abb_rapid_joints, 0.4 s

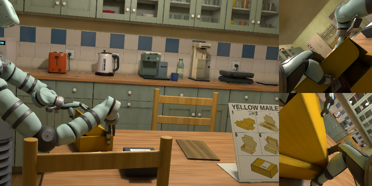R joints 53 24 -12 83 90 -94 -13, 605 -101 48, 9 12 -99, 36 92 14, 81, tips 12 -10 103, 18 89 104, 3 89 106. L joints 70 27 -71 122 35 -128 134, 496 -24 114, 56 -9 -83, -83 0 -56, 39, tips 13 -14 104, 17 -66 105, 3 -66 105. Torso joints 157. Base. Camera 245 -1484 460, 33 94 -14, 95 -32 8
T_ROB_R: MoveAbsJ [52.5,24.3,-11.9,83.2,89.6,-94.1,-12.8], vmax, fine, tool0;
T_ROB_R: g_MoveTo 80.6;
T_ROB_R: Set_thumb [12.0,-10.2,102.9];
T_ROB_R: Set_index [17.7,88.9,104.3];
T_ROB_R: Set_middle [3.1,89.1,105.5];
T_ROB_L: MoveAbsJ [69.8,26.8,-71.3,122.5,34.7,-128.2,133.6], vmax, fine, tool0;
T_ROB_L: g_MoveTo 39.1;
T_ROB_L: Set_thumb [12.5,-14.0,104.3];
T_ROB_L: Set_index [17.0,-65.7,105.3];
T_ROB_L: Set_middle [3.2,-65.7,104.9];
Set_torso [157.5];
Set_base [0.0,0.0,0.0];

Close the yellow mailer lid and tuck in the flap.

T_ROB_R: MoveAbsJ [52.6,24.2,-11.9,83.1,89.6,-94.0,-12.9], vmax, fine, tool0;
T_ROB_R: Set_thumb [12.4,-10.0,103.0];
T_ROB_R: Set_index [17.7,88.5,104.6];
T_ROB_R: Set_middle [3.2,89.4,105.5];
T_ROB_L: MoveAbsJ [67.4,25.6,-72.9,121.8,33.1,-128.6,134.6], vmax, fine, tool0;
T_ROB_L: g_MoveTo 26.1;
T_ROB_L: Set_thumb [13.5,-21.2,104.4];
T_ROB_L: Set_index [18.0,-61.8,105.3];
T_ROB_L: Set_middle [3.3,-64.4,104.8];
